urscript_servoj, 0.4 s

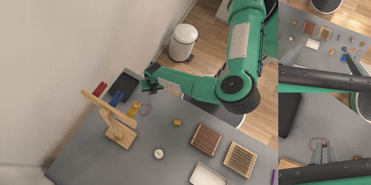R joints 93 -7 131 116 111 54 34, 383 -487 908, 5 1 -100, -51 86 -2, 12. L joints 133 24 -89 101 -47 100 -99, 417 40 1463, 0 0 -100, 0 100 0, 110. Torso joints 779. Camera 770 -394 1836, -36 -15 -92, -38 93 -1
servoj([1.6228, -0.1276, 2.2860, 2.0285, 1.9312, 0.9462, 0.5859]) # right
rq_move(226) # right
servoj([2.3265, 0.4229, -1.5488, 1.7613, -0.8228, 1.7460, -1.7270]) # left
rq_move(0) # left
set_torso([0.779])

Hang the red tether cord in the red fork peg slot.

servoj([1.8005, -0.1265, 2.1802, 2.0795, 1.7336, 0.9918, 0.8192]) # right
rq_move(254) # right
servoj([2.3255, 0.4234, -1.5495, 1.7637, -0.8239, 1.7439, -1.7263]) # left
set_torso([0.780])
